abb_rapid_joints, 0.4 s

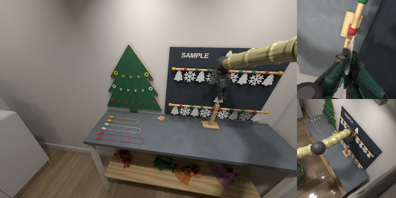R joints 145 39 12 82 123 74 -65, 778 -586 267, -7 -25 -97, 96 -26 0, 2. Torso joints 561. Base. Head -6 30. Camera 140 -10 655, 86 -9 -50, -10 -99 0
MoveAbsJ [144.6,38.7,12.0,82.2,123.4,74.1,-65.2], vmax, fine, tool0;
g_MoveTo 2.1;
Set_torso [561.3];
Set_base [0.0,0.0,0.0];
Set_head [-6.0,30.2];

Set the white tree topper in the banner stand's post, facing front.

MoveAbsJ [144.5,38.8,12.1,82.1,123.5,74.1,-65.3], vmax, fine, tool0;
g_MoveTo 26.1;
Set_head [-6.1,30.2];
